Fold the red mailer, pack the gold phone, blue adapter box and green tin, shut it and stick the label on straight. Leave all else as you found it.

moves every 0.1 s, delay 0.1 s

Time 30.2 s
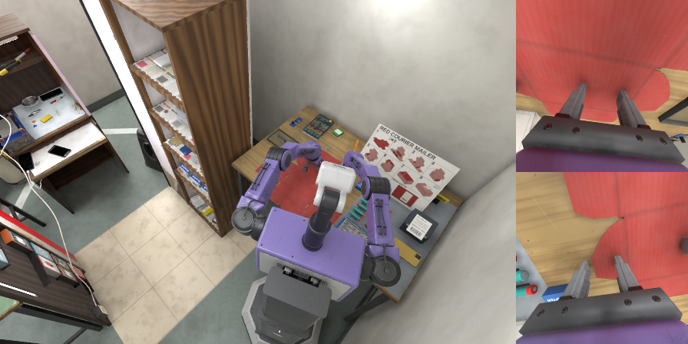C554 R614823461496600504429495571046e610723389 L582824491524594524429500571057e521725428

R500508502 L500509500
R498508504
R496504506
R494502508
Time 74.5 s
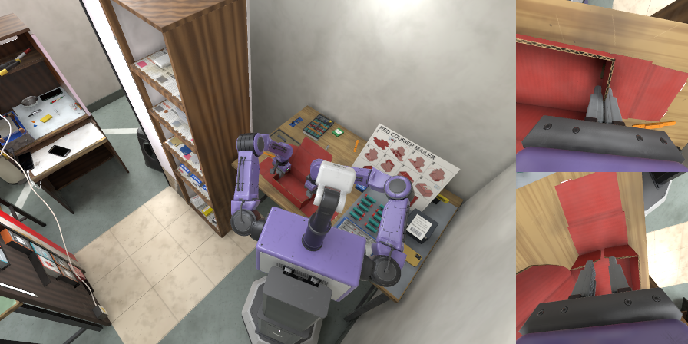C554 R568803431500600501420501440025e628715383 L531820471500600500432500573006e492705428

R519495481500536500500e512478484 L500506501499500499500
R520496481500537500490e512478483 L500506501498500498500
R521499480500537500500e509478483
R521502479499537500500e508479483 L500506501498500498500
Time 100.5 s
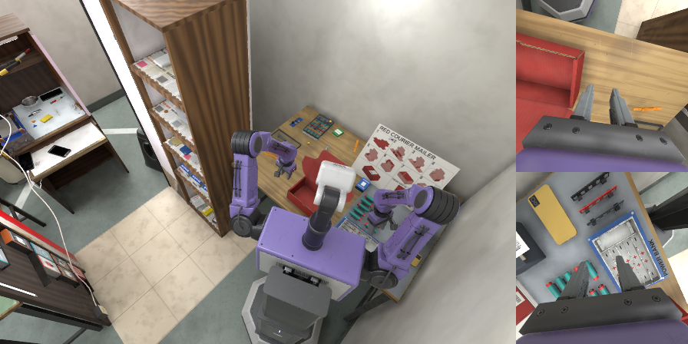C554 R636799378510598480410501455050e625674345 L533797457508599510426499568031e490682411

R558505474496482497500 L448499523508493494500
R558505474496483496511 L447499523508493495511
R554508475496484496500e520507492 L447499523508493494500
R549513478496487497500 L447500523508493494510
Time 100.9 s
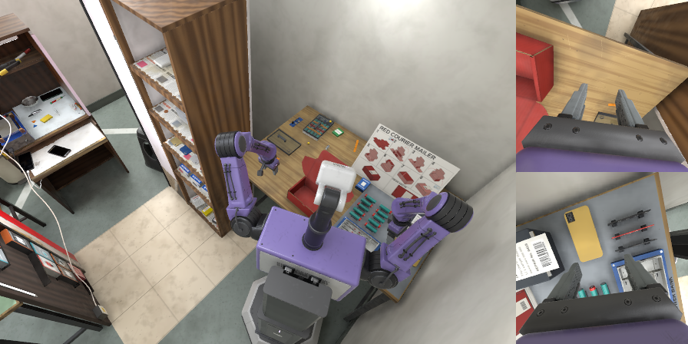C554 R657800369518596479422501437078e633675340 L514797465514597520421499561052e476681408

R539523482498492498500 L448500523508494494500
R529529486 L453500522507494495500
R517524492500499499500 L467500515505495497500
R509514496 L482500508
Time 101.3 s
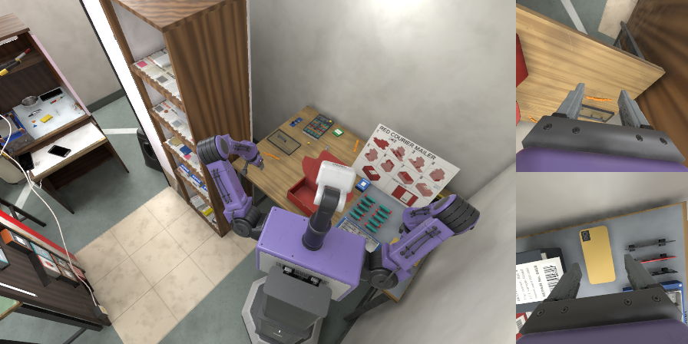C554 R670809363521595478429500430078e640680341 L496797473520593530416500554062e461685405

hold
hold
L500500500
hold
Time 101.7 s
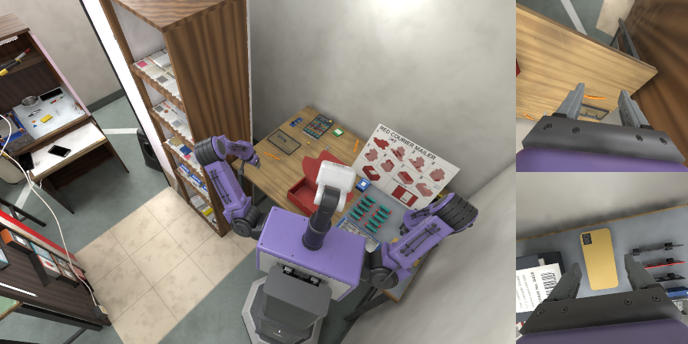C554 R672811362522595479429501430078e642682344 L493797475520593532415500553062e458685404

hold
hold
R503515502
R505530504
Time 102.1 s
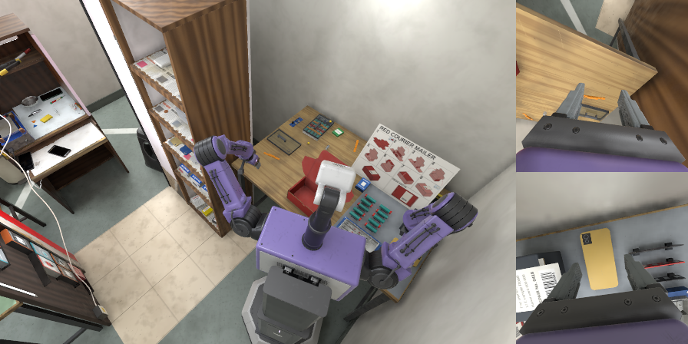C554 R672812362522595479429501430078e642683345 L493797475520593532415500553062e458685404

R505536504
R503530503
R501518502
R500508500
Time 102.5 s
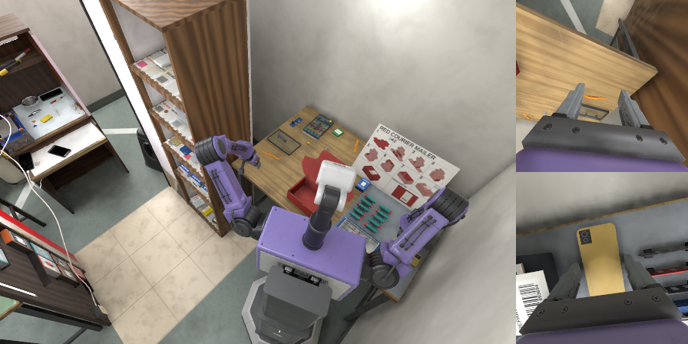C554 R674823363522595478429500430078e645690353 L494797475520593532415500553062e458685404

hold
hold
hold
R500501501500500500496
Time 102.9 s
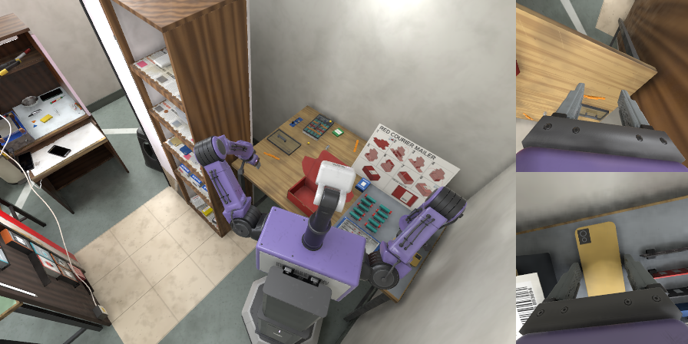C554 R673824363522595479429501430078e645692355 L493797475520593532415500553062e458685404

R500500500
R500500500500500500496
hold
R500500500500500500496
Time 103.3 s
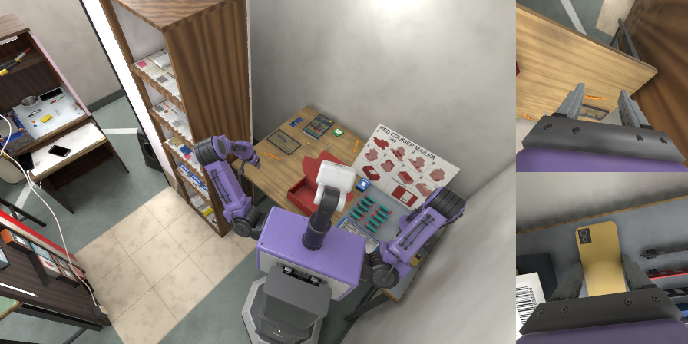C554 R674824363522595478429501430070e645692355 L493797475520593532415500553062e458685404

hold
R500499500500500500496
R500494500500500500505
R500487500
R500477500
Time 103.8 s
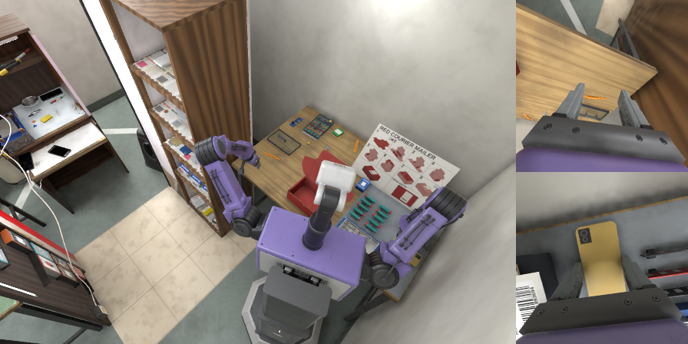C554 R674822363522595479429501430070e645690354 L493797475520593532415500553062e458685404

R500468500
R499463500e495477466
R499463499
R500474499
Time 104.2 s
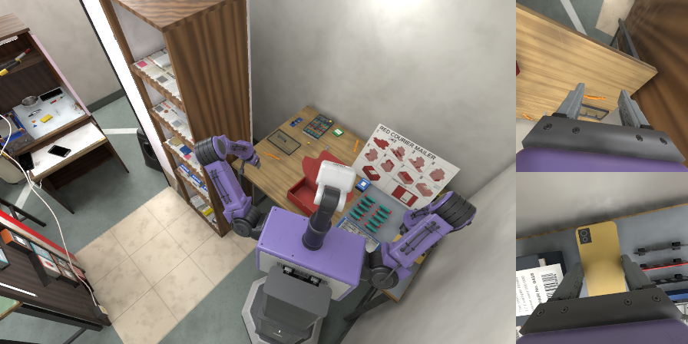C554 R673811363522595479429501430070e643684346 L493797475520593532415500553062e458685404

R500486500
hold
hold
R501499500
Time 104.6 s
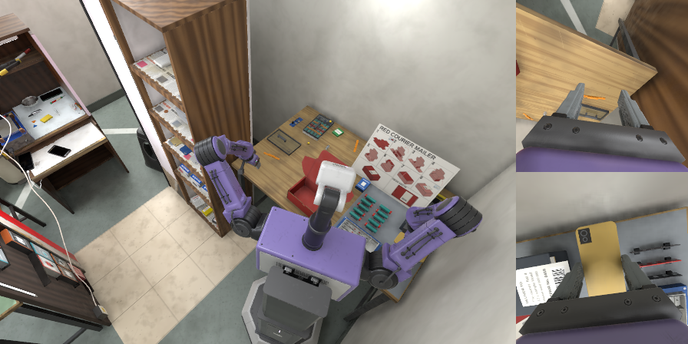C554 R673806363522595479429501430070e642681340 L493797475520593532415500553062e458685404

hold
hold
hold
hold
R478495507
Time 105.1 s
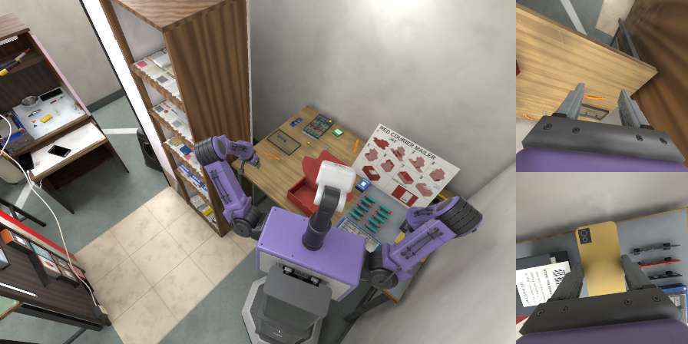C554 R674806363522595479429501430070e642680339 L493797475520593532415500553062e458685404

R456491513
R440487516
R437487516500501500500
R437487516e472490505
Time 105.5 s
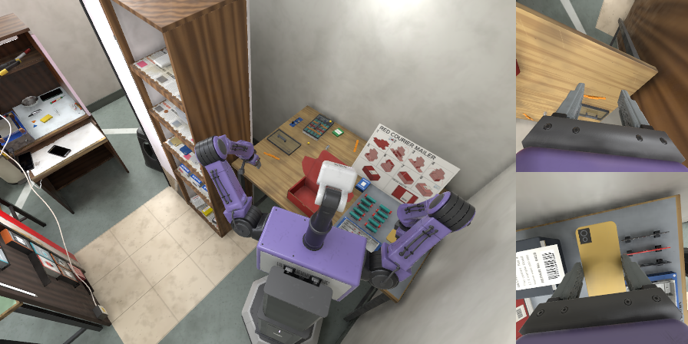C554 R662804367522595479429501430070e634677343 L494797475519593532415500553062e458685404

R439488516
R439488517500501501500
R439488517499501501500
R438488518
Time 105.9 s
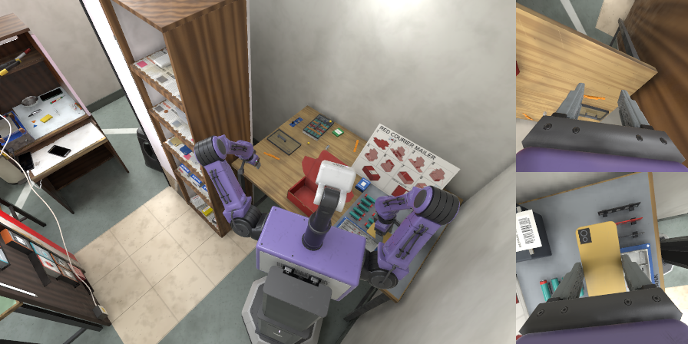C554 R639799373523595478428501430070e623673345 L493797475520593532415500553062e458685404

R438488520500501501500 L499500500
R438491522
R439493524
R441496526
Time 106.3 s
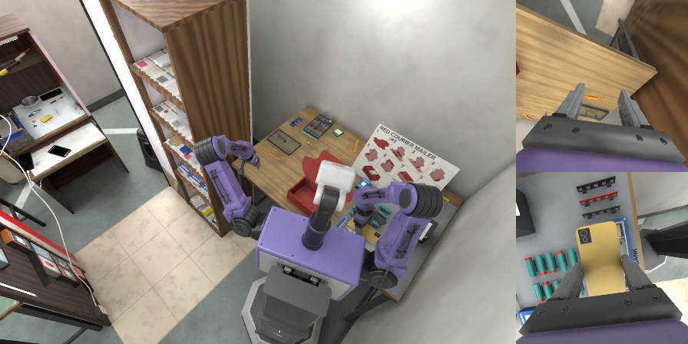C554 R614795381522595478427501431070e610673350 L493797475520593532415500553062e458685404

R442497530
R445499536e481514526
R449499541e490519530
R455499547500501501500e492523533
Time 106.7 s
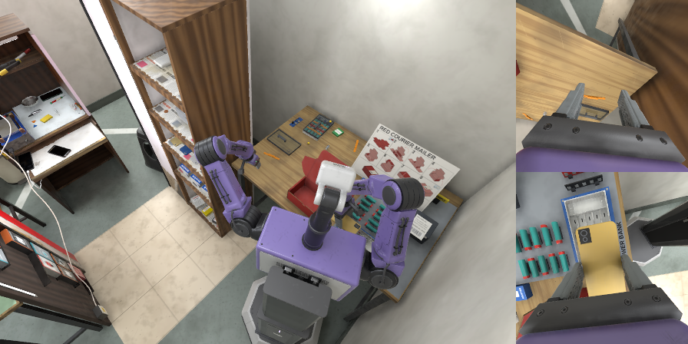C554 R596794391522595477427501431070e604676356 L493797475520593532415500553062e458685404

R460500551e494527534
R465500555e495531536
R467500556e501537537 Le496502499
R470503556501501500500e504543537
